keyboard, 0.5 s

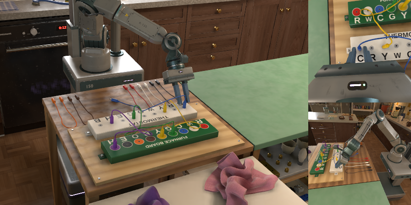R 147 705 1290, 25 82 -51, -90 0 -43, 22. Base. Camera 770, 2 49 87, 100 -5 0

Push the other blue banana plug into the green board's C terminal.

> a40 r50 w36 i6 q6 j7
